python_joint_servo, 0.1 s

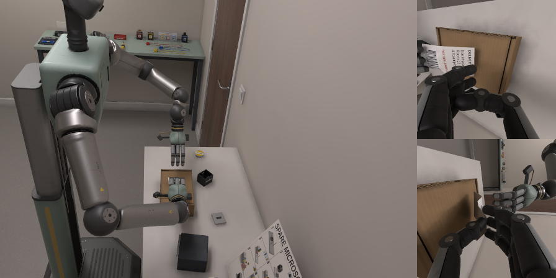R joints 21 50 -52 91 -44 35 18, 422 -89 153, 1 96 -26, 1 26 96, 0, tips 0 -9 145, 23 3 146, 0 6 147, -23 2 145. L joints 43 44 -65 109 -64 -17 46, 434 71 140, 3 -48 -88, 0 88 -48, 0, tips 0 -26 104, 23 -24 146, 0 -25 147, -23 -24 147. Torso joints 942. Base. Camera 314 -1155 1158, 17 80 -58, 99 -12 12
right.servo_j([0.363, 0.873, -0.906, 1.586, -0.762, 0.607, 0.306])
right.gripper.move(0.000)
right.move_thumb(0.000, -0.009, 0.145)
right.move_index(0.023, 0.003, 0.146)
right.move_middle(0.000, 0.006, 0.147)
right.move_ring(-0.023, 0.002, 0.145)
left.servo_j([0.758, 0.767, -1.142, 1.895, -1.118, -0.289, 0.811])
left.gripper.move(0.000)
left.move_thumb(0.000, -0.026, 0.104)
left.move_index(0.023, -0.024, 0.146)
left.move_middle(0.000, -0.025, 0.147)
left.move_ring(-0.023, -0.024, 0.147)
torso.move(0.942)
base.move(0.000, 0.000, 0.000)

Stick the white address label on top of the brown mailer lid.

right.servo_j([0.392, 0.863, -0.924, 1.576, -0.790, 0.604, 0.299])
right.move_thumb(0.000, -0.005, 0.143)
right.move_index(0.023, 0.003, 0.145)
right.move_middle(0.000, 0.001, 0.145)
right.move_ring(-0.023, 0.001, 0.146)
left.servo_j([0.757, 0.768, -1.141, 1.898, -1.118, -0.289, 0.813])
left.move_thumb(0.000, -0.026, 0.105)
